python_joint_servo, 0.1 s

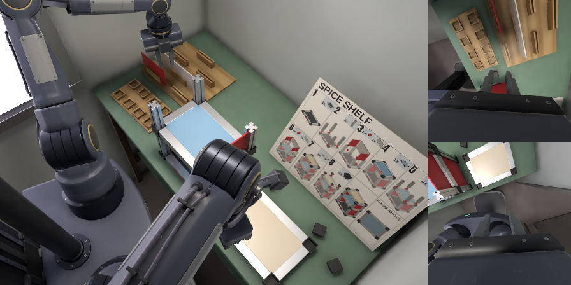R joints -55 -6 -23 103 -19 92 33, 303 -170 1144, 0 0 -100, 1 -100 0, 42. L joints 81 23 73 97 -43 76 85, 384 426 996, 0 0 -100, 100 -9 0, 26. Torso joints 496. Base. Camera 211 -342 1746, 22 49 -85, 92 -40 0
right.servo_j([-0.955, -0.097, -0.401, 1.806, -0.328, 1.614, 0.572])
right.gripper.move(0.042)
left.servo_j([1.420, 0.400, 1.276, 1.701, -0.752, 1.326, 1.492])
left.gripper.move(0.026)
torso.move(0.496)
base.move(0.000, 0.000, 0.000)

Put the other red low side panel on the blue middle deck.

right.servo_j([-0.956, -0.097, -0.401, 1.804, -0.328, 1.616, 0.572])
left.servo_j([1.430, 0.467, 1.179, 1.656, -0.806, 1.274, 1.536])
